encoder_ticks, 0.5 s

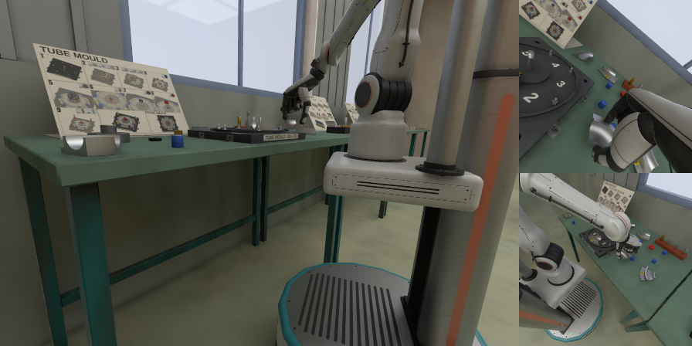R joints 57 -15 134 28 45 -80, 368 -286 891, -1 1 -100, 96 -27 -1, 30, tips 21 30 176, 22 100 178, 9 62 95, -14 58 85, -30 58 77. Torso joints 378. Base. Camera 135 793 888, 33 -92 -21, -94 -34 3
2700,1877,3576,2365,2562,1137,30,21,30,176,22,100,178,9,62,95,-14,58,85,-30,58,77,378,0,0,2048

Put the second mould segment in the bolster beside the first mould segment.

2560,1838,3578,2137,2419,1677,15,24,65,167,26,65,167,9,64,90,-14,60,80,-30,59,73,378,0,0,2048
